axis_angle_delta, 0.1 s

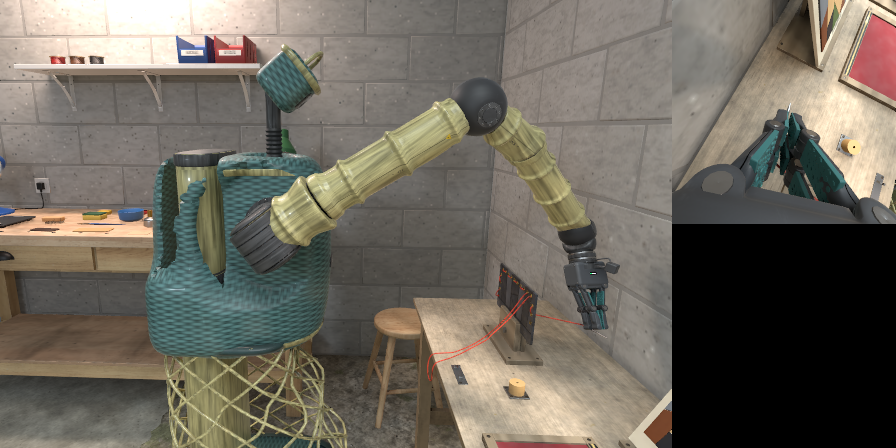R 856 -132 868, 8 -44 -89, -98 -18 0, 3. Base. Camera 260 -1123 1326, -4 98 -22, 100 4 0

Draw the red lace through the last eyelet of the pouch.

position: -1.0 0.1 -0.3; rotation: -0.06 0.01 -1.00 26.5; gripper: 0.0
base: 0.0 0.0 0.0
